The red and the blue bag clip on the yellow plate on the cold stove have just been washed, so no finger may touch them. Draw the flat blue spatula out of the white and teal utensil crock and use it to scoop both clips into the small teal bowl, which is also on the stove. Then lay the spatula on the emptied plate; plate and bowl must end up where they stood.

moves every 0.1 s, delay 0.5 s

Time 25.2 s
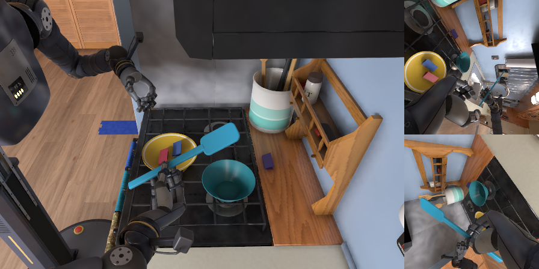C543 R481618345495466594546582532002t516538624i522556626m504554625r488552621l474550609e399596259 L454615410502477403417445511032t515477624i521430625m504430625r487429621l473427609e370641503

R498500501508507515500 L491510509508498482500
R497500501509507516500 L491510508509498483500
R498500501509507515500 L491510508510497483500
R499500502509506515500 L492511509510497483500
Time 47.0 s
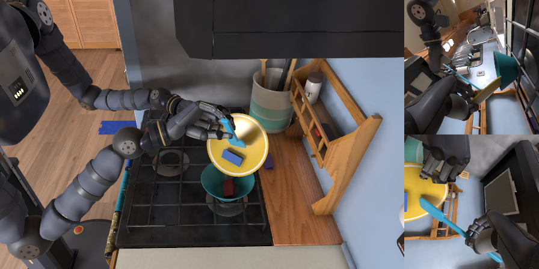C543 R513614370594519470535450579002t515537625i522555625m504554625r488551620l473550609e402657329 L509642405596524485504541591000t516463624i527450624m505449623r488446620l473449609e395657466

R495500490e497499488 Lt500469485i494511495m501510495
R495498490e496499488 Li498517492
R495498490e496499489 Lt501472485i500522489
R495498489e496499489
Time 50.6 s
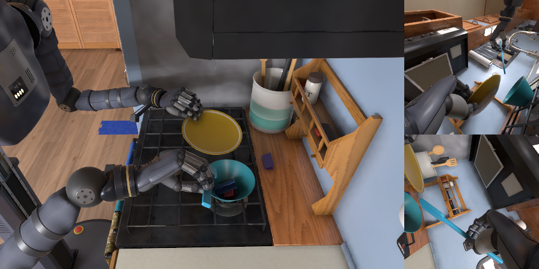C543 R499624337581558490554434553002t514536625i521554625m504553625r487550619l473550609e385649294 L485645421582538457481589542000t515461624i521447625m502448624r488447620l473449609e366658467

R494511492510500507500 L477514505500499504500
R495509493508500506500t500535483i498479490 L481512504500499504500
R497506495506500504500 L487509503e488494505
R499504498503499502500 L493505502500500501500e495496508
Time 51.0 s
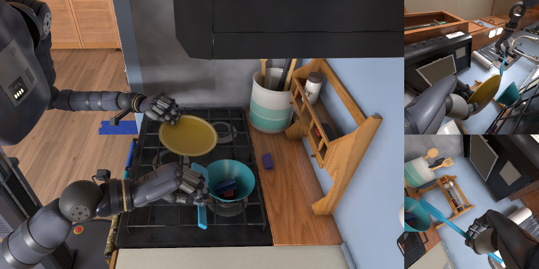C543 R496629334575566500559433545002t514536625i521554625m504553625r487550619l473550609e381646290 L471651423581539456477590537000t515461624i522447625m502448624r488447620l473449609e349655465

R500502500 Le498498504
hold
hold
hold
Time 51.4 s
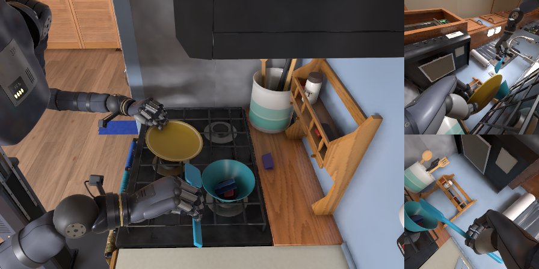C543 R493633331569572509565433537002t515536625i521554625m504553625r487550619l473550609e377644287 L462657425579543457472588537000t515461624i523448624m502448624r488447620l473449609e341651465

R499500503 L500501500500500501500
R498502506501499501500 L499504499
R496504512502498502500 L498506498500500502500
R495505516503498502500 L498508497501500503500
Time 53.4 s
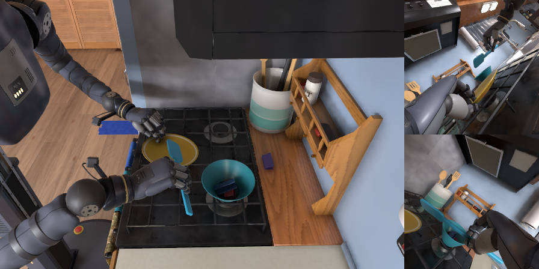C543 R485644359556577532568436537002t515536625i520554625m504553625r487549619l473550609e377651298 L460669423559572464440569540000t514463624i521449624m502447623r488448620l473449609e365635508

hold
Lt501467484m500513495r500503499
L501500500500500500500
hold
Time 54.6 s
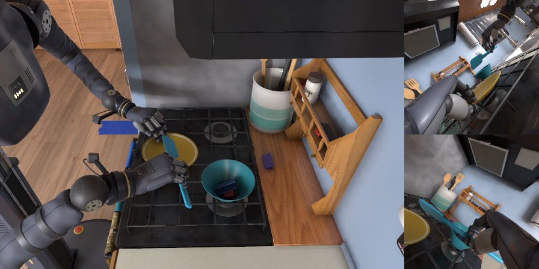C543 R483646364553578535568437537002t515536625i521554625m505553625r489550619l473550609e377652300 L460669423559573465439568540000t513463624i521449624m505446624r487444620l473449609e366634509

Lt499500500i499500500m500499500r500499500
Lt500501500i500498500m500498500r500498500l500498500
Lt500502499i500497500m500497500r500497500l500497500
Lt500503499i500496500m500496500r500496500l500495500
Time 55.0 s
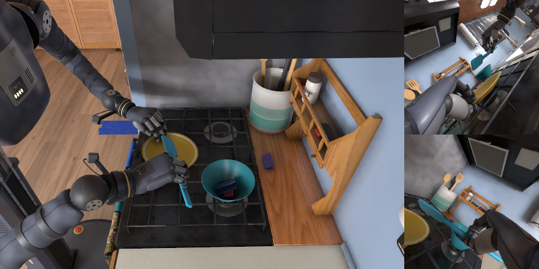C543 R483646364553578535568437537002t515537625i521554625m505554626r488551619l473550609e377652300 L460668423559572465440569540000t513462624i521449624m505446625r487444620l473449609e365634509

Lt501508500i500490501m500491501r500491501l499488500
Lt502508500i500490501r500491501l499490501
Lt502507500i500492501r500495501l500492501
Rt502535483m500496498 Lt502505501i500496501m499498500r500499500l500494500
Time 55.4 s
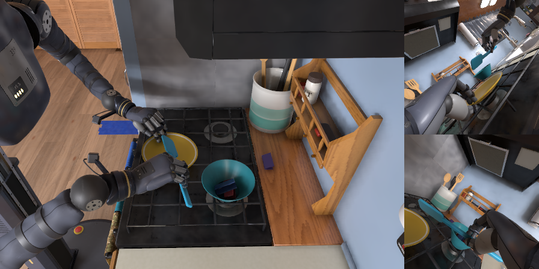C543 R483646364553578535568437537002t515537625i521554625m505554626r488551619l473550609e377652300 L460669424559573465439568540004t513465625i521448624m505445625r487442620l473448608e366634509

Lm499499500r500501500l500495500
Lt501500500i500499500
Lt500498500
L500500500t500497500
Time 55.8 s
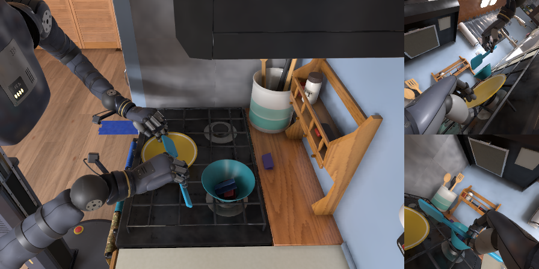C543 R483646364553578535568437537002t515537625i521554625m505554626r488551619l473550609e377652300 L460669423558573465439568540020t514471624i521438625m505436625r487433621l472437609e366634509

Lt500496500
hold
hold
Lt499498500
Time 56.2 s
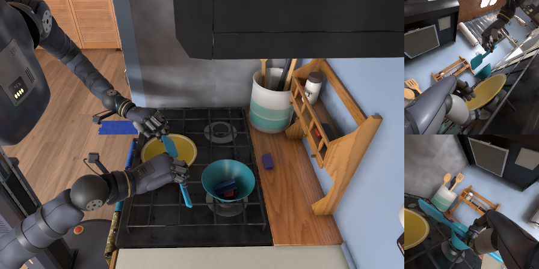C543 R483646364553578535568437537002t515537625i521554625m505554625r488551619l473550609e377652300 L460669423558573465439568540025t515475625i521435625m504435625r487434621l472432609e366634509

hold
L498504501500500502500
L495506504500500504500t499499499
R499502503 L493504507t500500499
R498505507 L491499509t500501500
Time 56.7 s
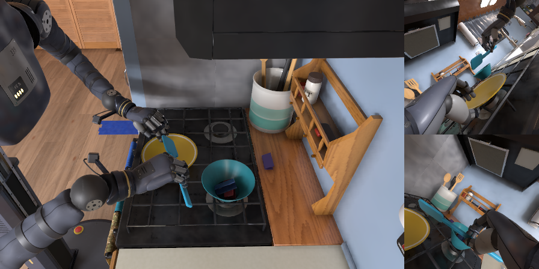C543 R483646364553578535568437537002t515537625i521554625m505554625r488551619l473550609e377652300 L460669424558573465439568540023t515472625i521435625m504435625r487434621l472432609e366634509

R497509513501499500500 L489493511499500499500
R496512517 L488487511498500497500
R495514518501500501500 L489481511496500494500
R494515519501500501500 L489478512495500493500e431523443
R494515519501499500500 L488476515495500492500e431526424
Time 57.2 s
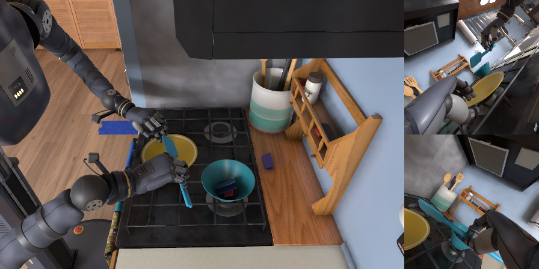C543 R483647366553578535568437537002t515537625i521554625m505554625r488551619l473550609e377653302 L458670426556575465437566540022t515471624i521435625m504435625r487434621l472432609e364632511

R494515519501499500500 L489474515495500490500
R496515516 L492477512495500491500
R498514515t503535483m500495497r501495498 L496484508496500494500
R499514512 L499492505
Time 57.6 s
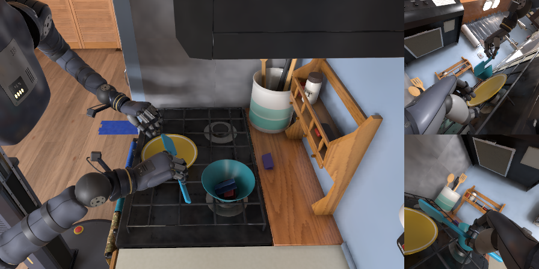C543 R481652372552578536569437536002t515537625i521554625m505554625r488551619l473550609e374656308 L454664430560570461441571537022t514472624i521435625m504435625r487434621l472432609e344635500

R498513509
R498511505 L500500499500500499500
R498510503 L500500499
R499508502
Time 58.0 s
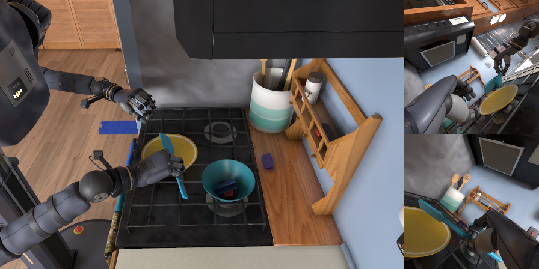C543 R479658380552577537568437536002t515537625i521554625m505554625r488551619l473550609e372657315 L449654436568559457450581532022t514472624i521435625m504435625r487434621l472432609e329640479

R500506501
R500504501
R500503500
hold
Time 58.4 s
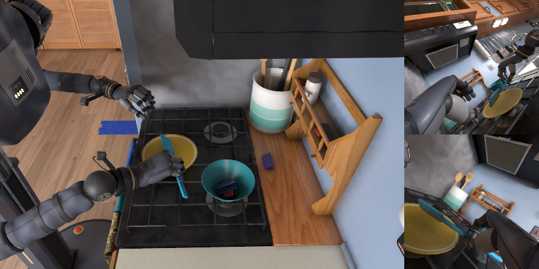C543 R478664384552577537568437536002t515537625i521554625m505554625r488551619l473550609e370658317 L449652436569557456452582531022t514472624i521435625m504435625r487434621l472432609e328640477

hold
hold
Rt502528488i499482492m500496499r501496498
Rt500511496i500493497m500499499r500498499
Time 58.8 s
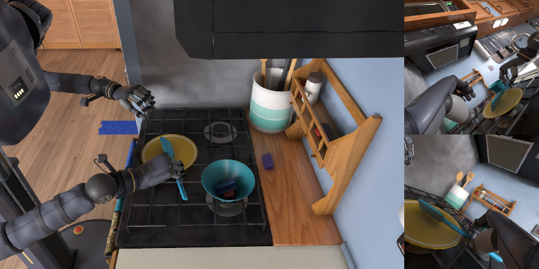C543 R478666384552577537568437537002t515537625i521554625m505554625r488551619l473550609e370658317 L450652436569557456452582531022t514472624i521435625m504435625r487434621l472432609e328640478

Rt500499500i501500500m500501500r500501500l500501500
Rt500498500i503501500m500502500r500503501l500502500
Rt500497500i501502500m500503500r500504500l500504500
Rt500497500i501504500m500504500r500505500l500505500
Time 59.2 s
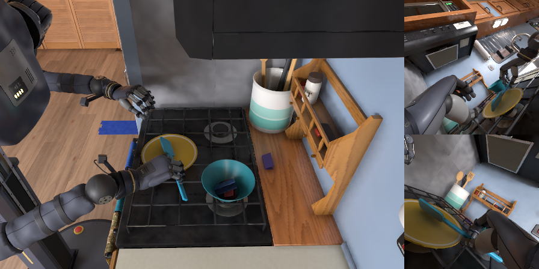C543 R478666384552577537568437536002t515537625i521554625m505554625r488551619l473550609e370658317 L450652436569557456452582531022t514472624i521435625m504435625r487434621l472432609e328640478

Rt500490500i500512500m500511500r499512501l499513500
Rt500484500i500518500m500516500r500516502l499522500
Ri500515500m500514500l499517501
Rt500492499m500510500r500512501l500512500
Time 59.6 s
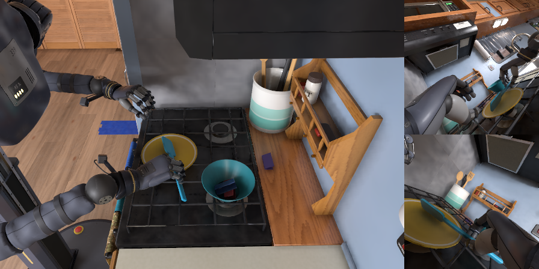C543 R478666384552577537568437537007t515534625i520556626m504555625r488552620l473552609e370658317 L450652436569557456452582531022t514472624i521435625m504435625r487434621l472432609e328640478

Rl500506500
Rr500506500
hold
Rr500501500
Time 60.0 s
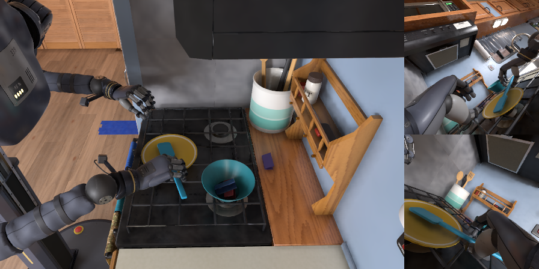C543 R478666384551577537568437537033t515522625i521571626m504569625r488567621l472570609e370658317 L450652436569557456452582531022t514472624i521435625m504435625r487434621l472432609e328640478

hold
hold
R498500499
R495499498
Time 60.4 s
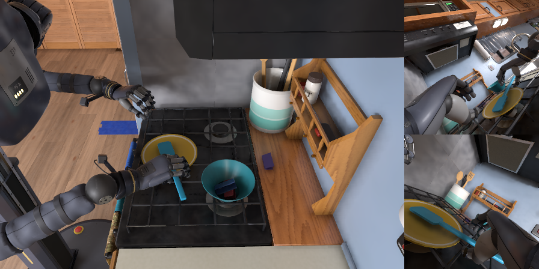C543 R478666384551577537568437537044t515517624i521576626m504576625r488576621l472578610e370658317 L450652436569557456452582531022t514472624i521435625m504435625r487434621l472432609e328640478

R491497497
R488495495501500499500
R486490492
R486485489502500498500
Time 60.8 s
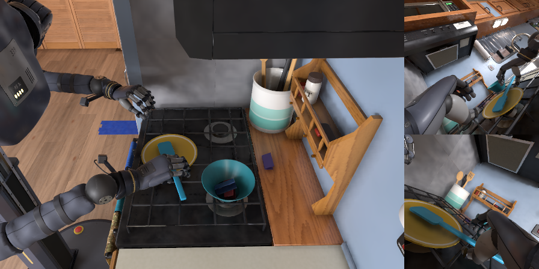C543 R478666384551577537568437537044t515517624i521576626m504576625r488577621l472578610e369658317 L450652436569557456452582531022t514472624i521435625m504435625r487434621l472432609e328640478

R488479484503500496500
R491474479503500496500
R495471474503500495500
R498470470504500495500
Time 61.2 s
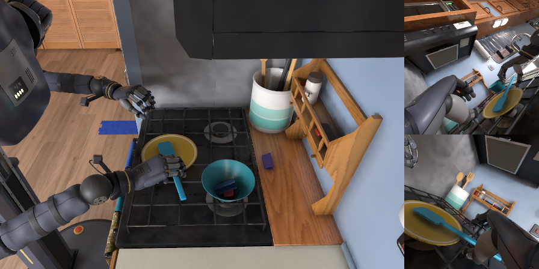C543 R474665382552577538568436536044t515517624i521576626m504576625r488577621l472578610e365656314 L450652436569557456452582531022t514472624i521435625m504435625r487434621l472432609e328640478

R500471470504500495500
R501474472503500496500
R501480479502500497500
R501487487501500498500
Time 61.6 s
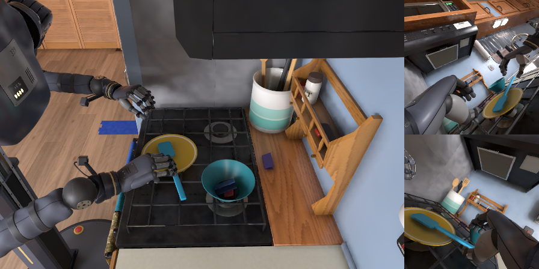C543 R470655375556572541564431533044t515517624i521576626m504576625r488577621l472578610e361652304 L449652436569557456452582531022t514472624i521435625m504435625r487434621l472432609e328640478

R500494494501500499500
hold
hold
hold
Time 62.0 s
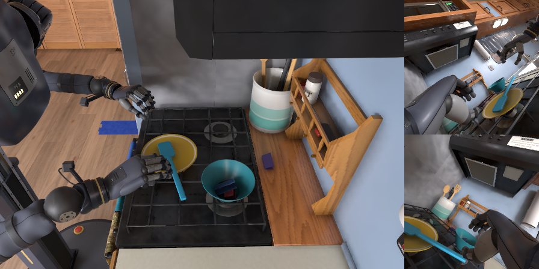C543 R470642361561566544559425530044t515517624i521576626m504576625r488577621l472578610e361644291 L450652436569557456452582531022t514472624i521435625m504435625r487434621l472432609e328640478

hold
hold
hold
hold
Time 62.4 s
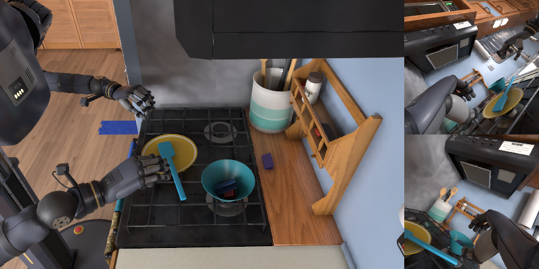C543 R470640360561565545559424529044t515517624i521576626m504576625r488577621l472578610e360643289 L450652436569557456452582531022t514472624i521435625m504435625r487434621l472432609e328640478

hold
hold
hold
hold
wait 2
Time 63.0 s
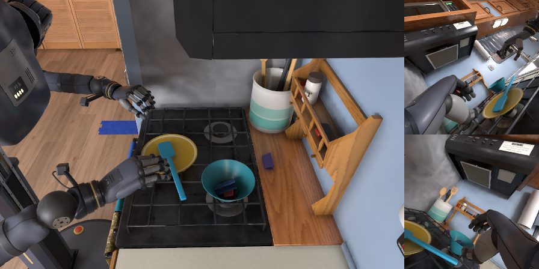C543 R470640360561565545559424529044t515517624i521576626m504576625r488577621l472578610e360643289 L450652436569557456452582531022t514472624i521435625m504435625r487434621l472432609e328640478

hold
hold
hold
hold
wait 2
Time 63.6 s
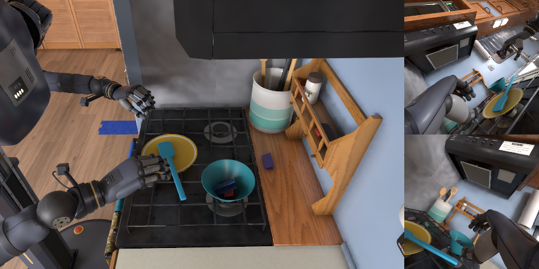C543 R470640360561565545559424529044t515517624i521576626m504576625r488577621l472578610e360643289 L450652436569557456452582531022t514472624i521435625m504435625r487434621l472432609e328640478

done
